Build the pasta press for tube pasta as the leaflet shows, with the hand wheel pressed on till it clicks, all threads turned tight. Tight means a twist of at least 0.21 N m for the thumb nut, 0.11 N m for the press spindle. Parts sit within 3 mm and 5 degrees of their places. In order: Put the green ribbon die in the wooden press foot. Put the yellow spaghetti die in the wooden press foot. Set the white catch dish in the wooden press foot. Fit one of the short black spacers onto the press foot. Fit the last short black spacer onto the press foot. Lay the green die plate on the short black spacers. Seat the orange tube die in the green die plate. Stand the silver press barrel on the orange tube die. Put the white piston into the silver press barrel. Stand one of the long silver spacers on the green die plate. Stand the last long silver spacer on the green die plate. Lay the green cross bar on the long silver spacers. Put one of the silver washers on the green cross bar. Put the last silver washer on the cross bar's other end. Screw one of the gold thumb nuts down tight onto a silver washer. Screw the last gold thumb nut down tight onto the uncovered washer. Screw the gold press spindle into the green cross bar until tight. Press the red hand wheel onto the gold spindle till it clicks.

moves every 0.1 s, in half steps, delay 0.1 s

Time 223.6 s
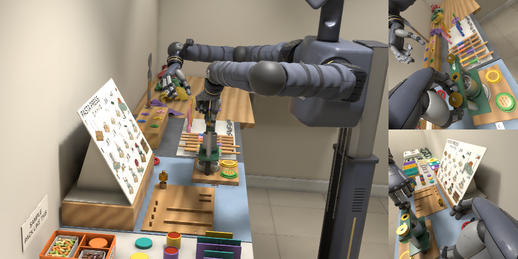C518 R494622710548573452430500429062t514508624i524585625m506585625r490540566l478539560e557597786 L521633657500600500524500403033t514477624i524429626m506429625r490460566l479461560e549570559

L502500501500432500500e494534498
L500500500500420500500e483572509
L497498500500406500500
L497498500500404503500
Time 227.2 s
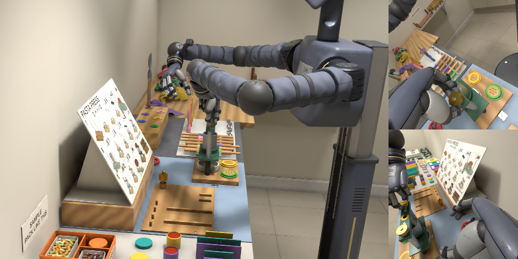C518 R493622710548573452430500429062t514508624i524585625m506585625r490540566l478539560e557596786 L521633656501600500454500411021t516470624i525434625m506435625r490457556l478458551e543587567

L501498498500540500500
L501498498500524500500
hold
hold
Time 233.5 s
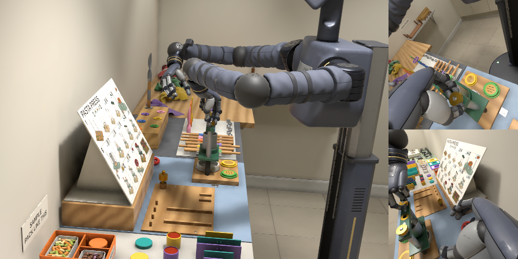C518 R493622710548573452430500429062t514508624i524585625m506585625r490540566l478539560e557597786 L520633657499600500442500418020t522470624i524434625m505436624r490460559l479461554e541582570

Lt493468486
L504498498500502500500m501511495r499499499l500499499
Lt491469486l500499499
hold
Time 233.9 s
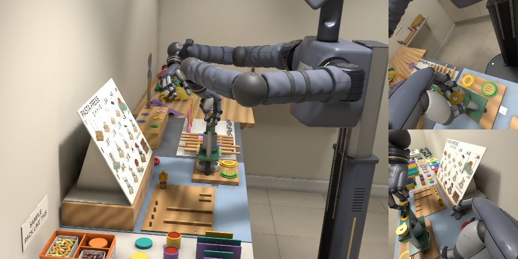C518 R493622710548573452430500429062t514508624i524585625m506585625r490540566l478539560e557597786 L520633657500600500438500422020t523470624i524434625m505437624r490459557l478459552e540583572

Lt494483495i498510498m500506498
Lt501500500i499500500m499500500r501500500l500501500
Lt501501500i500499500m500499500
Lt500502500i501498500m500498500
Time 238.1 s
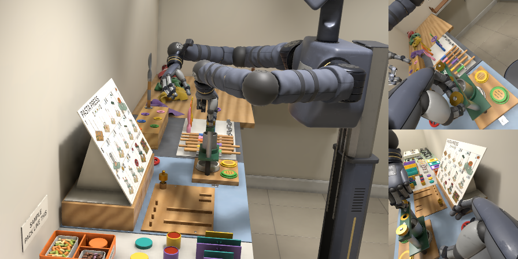C518 R493622710548573452430500429062t514508624i524585625m506585625r490540566l478539560e557597786 L520632657501600500476500403021t522471624i523433626m506436624r491460559l479461554e545579563

L507498498498518499500m500509496r499499498
L507498498i498517495m500507497r499499499l500499499
hold
hold
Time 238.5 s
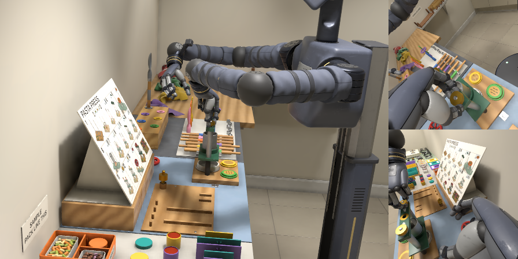C518 R493622710549573452430500429062t514508624i524585625m506585625r490540566l478539560e557597786 L520633657501600500460500408021t518470624i525433626m505437624r490459557l479459552e543580566

Lt498488497i499508498m501504499
L504496498t501500500i501500500m500501500
Lt500501500i500498500m500499500
L504494498t500502500i500497500m500498500
L502480497t500503500i500496500m500497500
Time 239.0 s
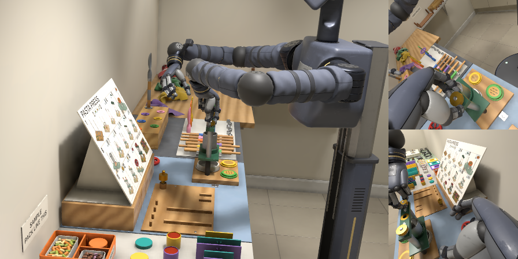C518 R493622710548573452430500429062t514508624i524585625m506585625r490540566l478539560e557597786 L520632657501600500460500409024t518472624i525432626m505435625r490459557l478459551e543580566

L498466496t500508500i500493500m500492500r500500502l500501501
L487456490500494500500t499508500i499495500m501491500r500500504l500501503
L473456482500486500500t498506500m501493500r500501503l500501503
L453474466500476500500r500501506l501502503
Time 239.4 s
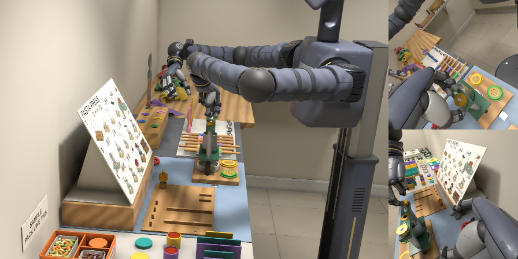C518 R494622710548573452430500429062t514508624i524585625m506585625r490540566l478539560e557597786 L519626656501600500461500408038t517479624i525425626m505427625r490459559l478460553e544578566

L437502454500468500500l501501505e515492477
L429522451500464500500r500500504
L429534451499464502500r500500502
L432544453499464502500l500500501
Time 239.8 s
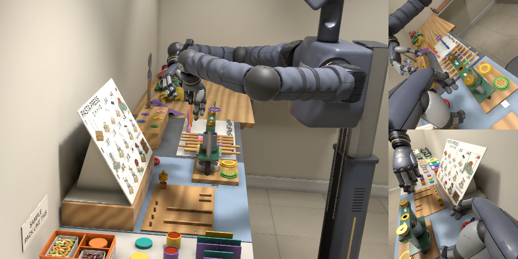C518 R494622710548573452430500429062t514508624i524585625m506585625r490540566l478539560e557597786 L507624647501600500483500402043t516482624i524425626m506424625r490460565l479461558e547576561

L437550457500464500500r500500501l500500501
L443558459502464501500e506522489
L446566461500464503500e507520490
L454572468499462502500e504522495
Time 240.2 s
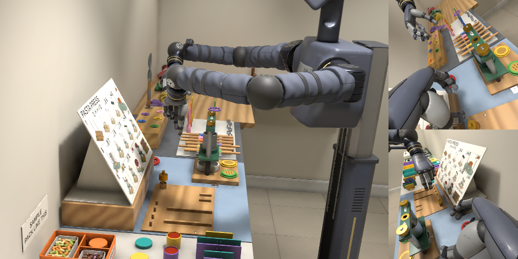C518 R494622710548573452430500429062t514508624i524585625m506585625r490540566l478539560e557597786 L493636637501600500510500401043t516482624i524425626m506424625r490460566l478461559e548581558

L464578475500464500500e501526498
L473578482502466501500
L481576488499470502500
L490560493499482502500
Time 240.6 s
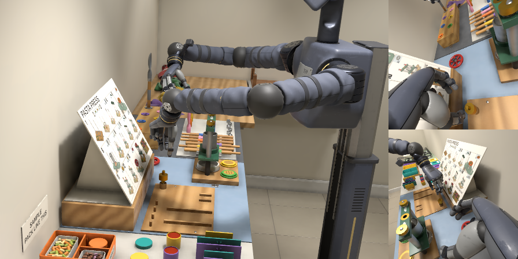C518 R494622710548573452430500429062t514508624i524585625m506585625r490540566l478539560e557597786 L484653631501600501537500407043t516482624i524425626m506424625r490460566l478461560e549587558

L497544498
L500522500
hold
hold
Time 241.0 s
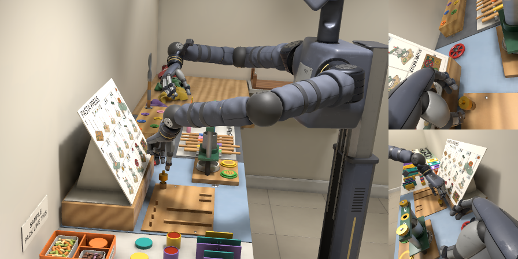C518 R494622710548573452430500429062t514508624i524585625m506585625r490540566l478539560e557597786 L483663630501600501544500410043t516482624i524425626m506424625r490460566l478461560e549592558

L501500498500498500500
hold
hold
L500512503
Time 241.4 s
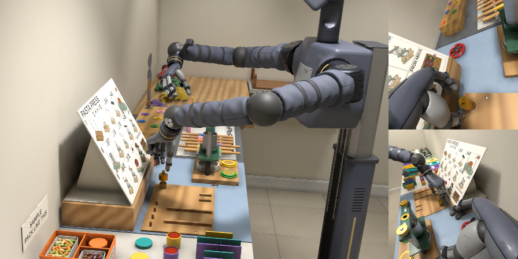C518 R494622710548573452430500429062t514508624i524585625m506585625r490540566l478539560e557597786 L483663630501600501545500411043t516482624i524425626m506424625r490460566l478461560e549591558

L500526503499500502500
L502536501
L501540498e500516507
L500534500
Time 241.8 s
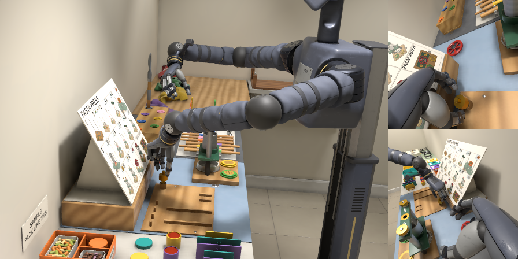C518 R494622710548573452430500429062t514508624i524585625m506585625r490540566l478539560e557597786 L483669630500600500545500411043t516482624i524425626m506424625r490460566l478461560e549594559

L500524500
hold
hold
hold
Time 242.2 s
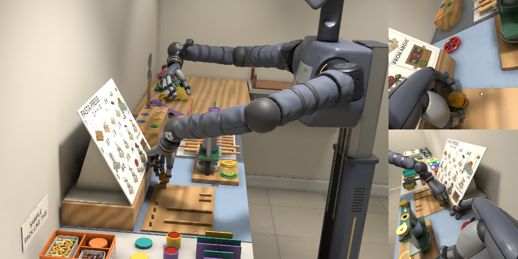C518 R494622710548573452430500429062t514508624i524585625m506585625r490540566l478539560e557597786 L483673630500600500545500411043t516482624i524425626m506424625r490460566l478461560e548597560

hold
L500500500t499496500i500505500m500504500
Li500506500
Lt500496500i500506500m500504500
Lt500496500i500506499m500504500
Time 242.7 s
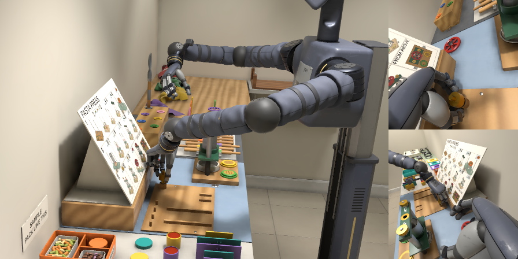C518 R494622710548573452430500429062t514508624i524585625m506585625r490540566l478539560e557597786 L483673630500600500545500411035t515479624i524430626m506428625r490460566l478461560e548597560

Li500506499m500504500
Lt500496500i500505500m500504500
Lt500496500i500504500m500504500
Lt500501500i500499500m500504500
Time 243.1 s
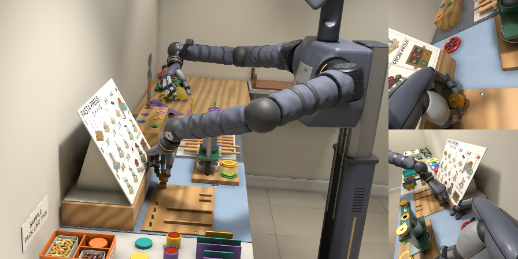C518 R494622710548573452430500429062t514508624i524585625m506585625r490540566l478539560e557597786 L483673630500600500545500411028t515476624i524435625m506432625r490460566l478461560e548597560

Lm500504500
Lm500505500
Lt501492499i499505499m500502499r500500499l500500499
Lt501487498i499507499m500503498r500500497l501500497
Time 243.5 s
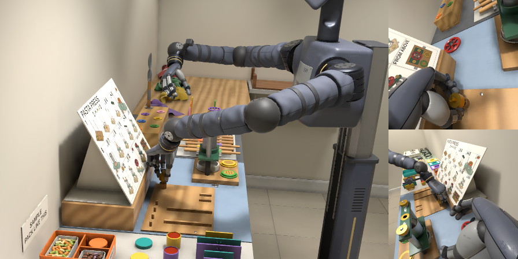C518 R494622710548573452430500429062t514508624i524585625m506585625r490540566l478539560e557597786 L483673630500600500545500411027t515476624i524434625m506436626r490460566l478461560e548597561

L501498498t501490498i499505499
L501482498t501490497i499506498m500504498r500500497l501499497
L502464501t501488497i499508498m500506498r500500497l501499497
L504442505500496500500t501486497r500500497
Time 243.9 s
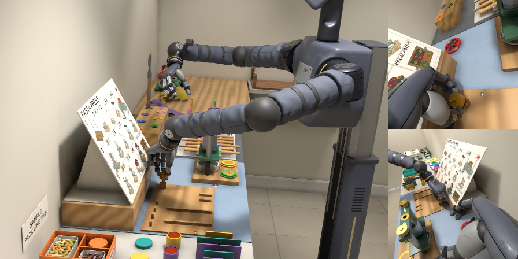C518 R493622710548573452430500429062t514508624i524585625m506585625r490540566l478539560e557597786 L483671630500600500545500411024t515474624i524435625m506436625r490460562l479460556e549596560

L510428510500492500500t501487497r500500497l500500498e504448485
L523420523500480500500t501486497r500499497l500500498e503428487
L534422534500470500500t501484496i498509497m500507497l500500498e503416492
L543428543500466500500t502482495i498510497m500508497r500499498l500499498e500418503
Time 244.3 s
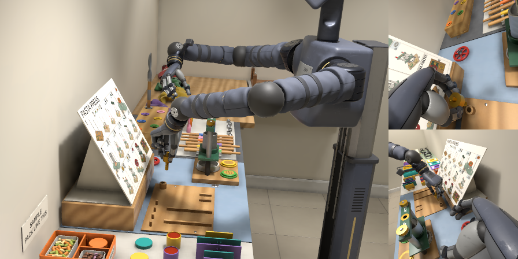C518 R493622710548573452430500429062t514508624i524585625m506585625r490540566l478539560e557596786 L485657633500600500552500415023t515473624i524435626m506436625r490460559l479460553e549585557

L545432547498466499500i498511497r500499498e500434507
L547434551501466498500t502481495e496446515
L548438552501464498500r499499499l500499499
L548440552500464500500
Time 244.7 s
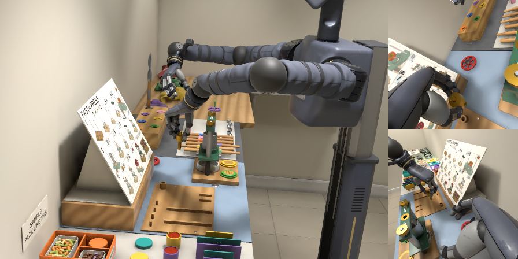C518 R494622710548573452430500429062t514508624i524585625m506585625r490540566l478539560e557596786 L496640644500600500574500433023t515473624i524435626m506436625r490458557l478459551e549570559

L550442553500464500500
L553444556501466498500
L553446556501466498500
L555450557500466500500e480452568
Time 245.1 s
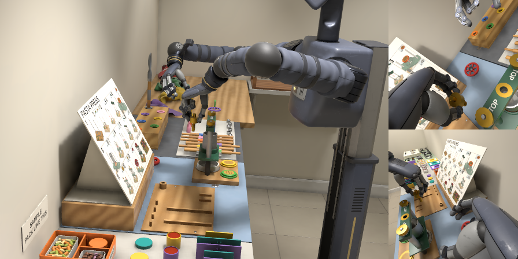C518 R494622710548573452430500429062t514508624i524585625m506585625r490540566l478539560e557597786 L508628656500600500589500455023t515473624i524435626m506436625r490458556l478458551e546561566

L553456559498466499500e481450581
L550470556500470497500e483462578
L546486548501478498500
L531504532500488500500
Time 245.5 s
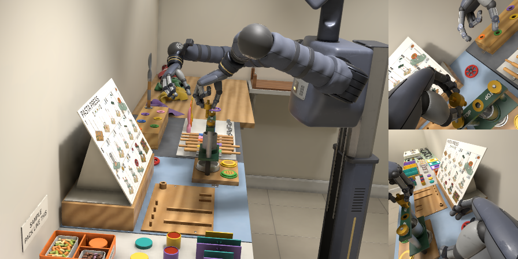C518 R494622710548573452430500429062t514508624i524585625m506585625r490540566l478539560e557597786 L519620669500600500597500477023t515473624i524435626m506436625r490458556l478458551e542552582

L516516515
L505516504
hold
hold
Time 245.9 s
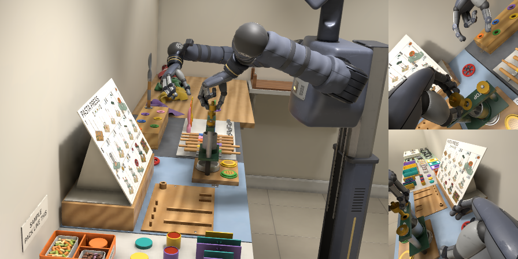C518 R493622710548573452430500429062t514508624i524585625m506585625r490540566l478539560e557597786 L522622672500600499598500480023t515473624i524435626m506436625r490458556l478458551e540552589

hold
L500498497506500499500
L498500496508500499500
L498506496
L500512497
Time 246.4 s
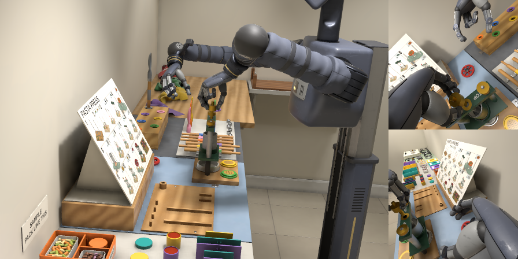C518 R494622710548573452430500429062t514508624i524585625m506585625r490540566l478539560e557597786 L522622672500600503598500480023t515473624i524435626m506436625r490458556l478458551e540553587

L502514501
L502514501500506500500
L500508500500536500500
L498502499500566500500e514510445
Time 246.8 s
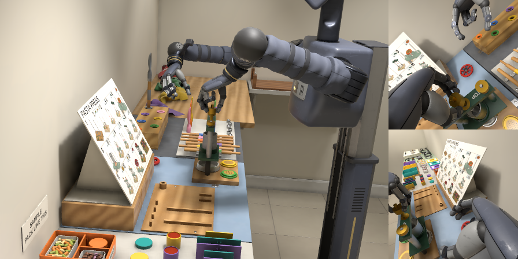C518 R494622710548573452430500429062t514508624i524585625m506585625r490540566l478539560e557597786 L522625672501600503598500478023t515473624i524435626m506436625r490458556l478458551e539555586

L500502500500580500500e520502445
L500502500500582500500e520498455
L500502500500578500500
L500502500500572500500
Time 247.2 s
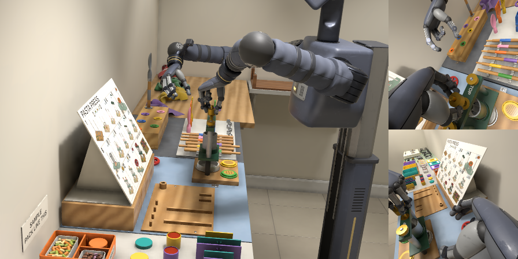C518 R494622710548573452430500429062t514508624i524585625m506585625r490540566l478539560e557597786 L522626672502600502571500430022t515473624i524435626m506436625r490458556l478458551e543556576

L500502500503568500500
L500502500503568500500e492540491
L500500500500570500500
L502502501499572502500
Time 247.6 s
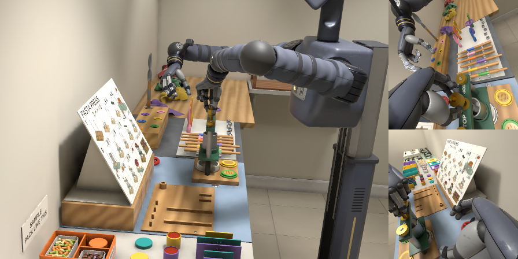C518 R494622710548573452430500429062t514508624i524585625m506585625r490540566l478539560e557597786 L522626672503600502526501403022t515473624i524435626m506436625r490458556l478458551e543562572

L502502501500578500500
L502502501500592500500e473556552
L502502501500602500500
L502502501500606500500e472530589
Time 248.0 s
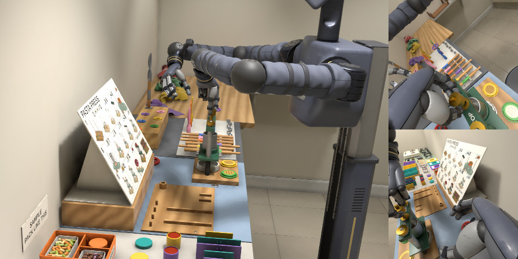C518 R494622710548573452430500429062t514508624i524585625m506585625r490540566l478539560e557597786 L522626672503600499466500406022t515473624i524435626m506436625r490458556l478458551e538575578

L502502501500604500500
L502502501502596501500e485506589
L503500500499574502500
L503500500499538502500i498512496m500507498r500499499
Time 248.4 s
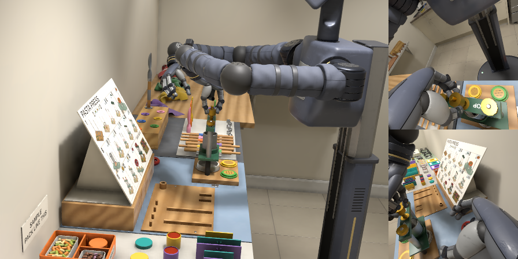C518 R493622710548573452430500429062t514508624i524585625m506585625r490540566l478539560e557596786 L522626672502600498410501456022t515473624i524435626m506436625r490458556l478458551e533580597

hold
hold
L500500500499500502500
hold
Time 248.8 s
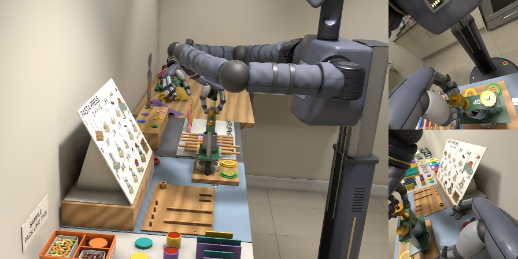C518 R493622710548573452430500429062t514508624i524585625m506585625r490540566l478539560e557596786 L522626672502600498404501471022t515473624i524436626m506436625r490457556l478458551e533580602

hold
L506500499503500502500t501489497i499507498m500504498
L511500499506500502500t500498500i500501500m500501500
L517500501504500501500t500501500i500498500m500499500
